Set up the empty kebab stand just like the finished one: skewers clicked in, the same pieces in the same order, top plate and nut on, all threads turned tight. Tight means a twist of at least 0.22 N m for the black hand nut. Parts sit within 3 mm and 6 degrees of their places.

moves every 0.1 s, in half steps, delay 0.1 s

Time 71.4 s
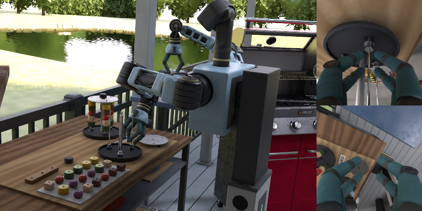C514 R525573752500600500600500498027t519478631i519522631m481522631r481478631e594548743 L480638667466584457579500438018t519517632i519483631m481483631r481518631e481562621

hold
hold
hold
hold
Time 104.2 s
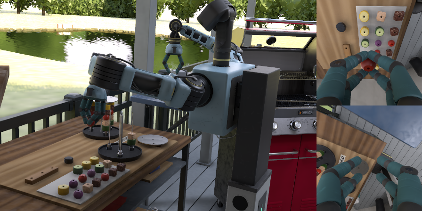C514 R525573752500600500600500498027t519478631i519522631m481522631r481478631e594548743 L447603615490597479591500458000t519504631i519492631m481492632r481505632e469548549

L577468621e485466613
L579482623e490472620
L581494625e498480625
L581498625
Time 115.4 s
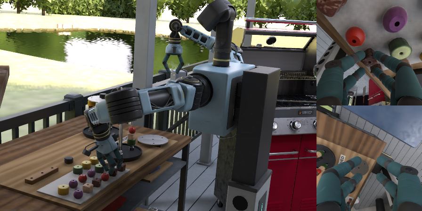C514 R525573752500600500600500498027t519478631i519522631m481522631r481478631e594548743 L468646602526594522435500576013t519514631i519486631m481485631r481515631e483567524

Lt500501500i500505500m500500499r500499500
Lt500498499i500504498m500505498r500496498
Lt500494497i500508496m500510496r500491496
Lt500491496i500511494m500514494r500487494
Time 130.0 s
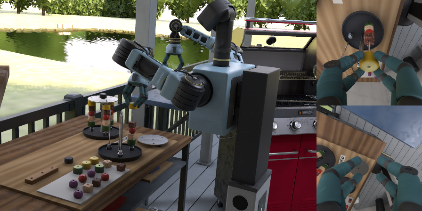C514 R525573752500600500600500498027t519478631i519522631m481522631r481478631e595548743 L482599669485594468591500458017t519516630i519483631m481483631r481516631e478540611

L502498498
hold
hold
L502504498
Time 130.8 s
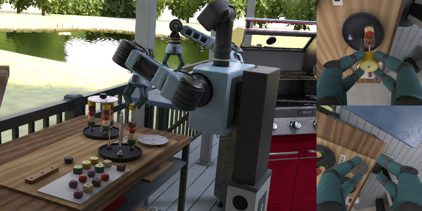C514 R525573752500600500600500498027t519478631i519522631m481522631r481478631e595548743 L482602670485594469590500457017t519516630i519483631m481483631r481516631e478541611

L503560496t499498499i500505498m500505498r500494498
L501560496t500499500i500502500m500502500r500498500
L501552496t500501500i500499500m500499500r500501500
L501532496t500503500i500497500m500497500r500503500
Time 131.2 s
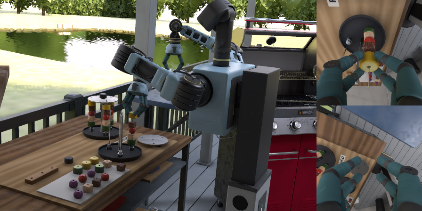C514 R525573752500600500600500498027t519478631i519522631m481522631r481478631e595548743 L482611670485594469590500457018t519517631i519483631m481482631r481517631e477545612

Lt500503500i500497500m500497500r500503500
hold
hold
Lt500501500i500499500r500502500
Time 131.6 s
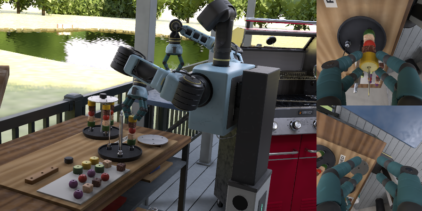C514 R525573752500600500600500498027t519478631i519522631m481522631r481478631e595548743 L482614670485594469590500457024t519519631i519480631m481480631r481520631e477547612

Lt500502500i500499500m500499500
Li500499500
hold
hold
L501498496
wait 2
L501472496
L501442494t500502501i500498500m500498500r500502500
L496410487500494500500
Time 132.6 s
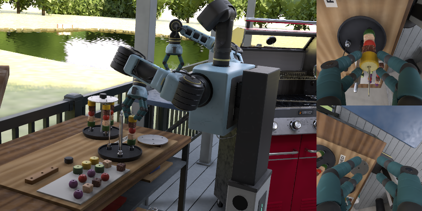C514 R525573752500600500600500498027t519478631i519522631m481522631r481478631e595548743 L482613669485594469590500457027t519521631i519479631m481479631r481522631e477546612

L492400475500484500500t500502500i500498500e505452479
L480420455500454500500
L471454433500424500500
L462484416498400500500
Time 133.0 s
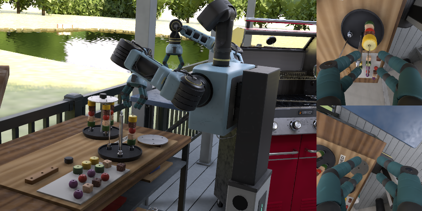C514 R525573752500600500600500498027t519478631i519522631m481522631r481478631e595548743 L480599667488594468594500465031t519524631i519477631m481477631r481523631e477539608

L456500402498390500500
L454506398498386500500
L457508397500386500500e468500388
L458512399500386500500e477500381
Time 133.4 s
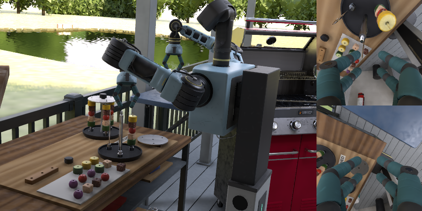C514 R525573752500600500600500498027t519478631i519522631m481522631r481478631e594548743 L474597653508594467597500523031t519524631i519477631m481477631r481524631e470539594

L458516399500388500500
L460526403498396500500
L461540405498410500500
L463562408498440498500
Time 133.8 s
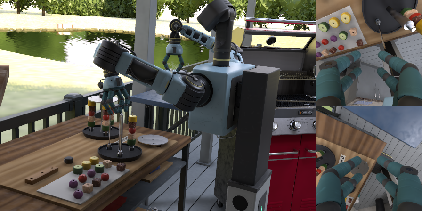C514 R525573752500600500600500498027t519478631i519522631m481522631r481478631e595548743 L467600637526594478565500576031t519524631i519477631m481477631r481524631e467539573

L465582412
L468600416500490500500e499544439
L471608423e499544455
L472610429500500502500e499542464
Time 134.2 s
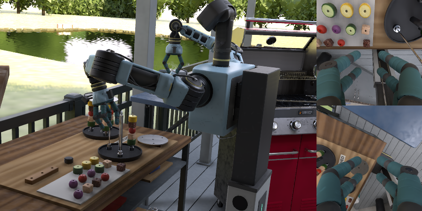C514 R525573752500600500600500498027t519478631i519522631m481522631r481478631e595548743 L461612623532594486542500591031t519524631i519477631m481477631r481524631e466546559

L473604433e501540468
L478588444
L484568455
L492540473
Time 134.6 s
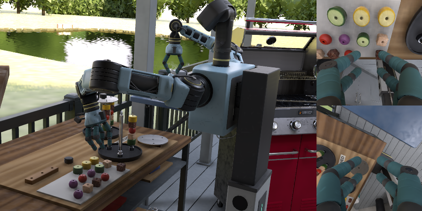C514 R525573752500600500600500498027t519478631i519522631m481522631r481478631e595548743 L456629612531594486542500591031t519524631i519477631m481477631r481524631e466553553

hold
hold
hold
hold
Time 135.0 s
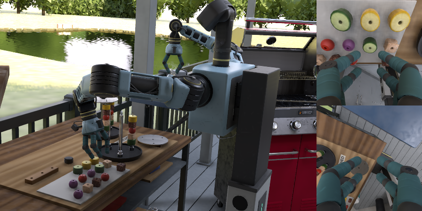C514 R525573752500600500600500498027t519478631i519522631m481522631r481478631e595548743 L455634609531594485542500591031t519524631i519477631m481477631r481524631e466555551

hold
hold
L502500500
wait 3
L500518498
L500536498
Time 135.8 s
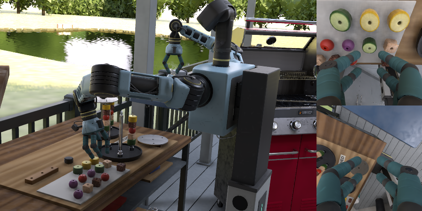C514 R525573752500600500600500498027t519478631i519522631m481522631r481478631e595548743 L455634609531594485542500591031t519524631i519477631m481477631r481524631e466555551

L500554500
L500560500t500495500i500506500m500505500r500494500
L502558500
L502548498t500495500i500506500m500505500r500494500
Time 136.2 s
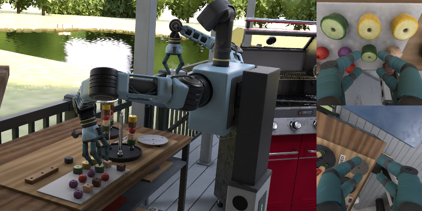C514 R525573752500600500600500498027t519478631i519522631m481522631r481478631e595548743 L454643609531594485542500591026t519521631i519479631m481479631r481521631e465557553

L502530498t500495500i500506500m500505500r500494500
Lt500495500i500506500m500505500r500494500
Lt499500500i500502499m500502499r500497499
Lt500498499i500507497m500506498r500493497
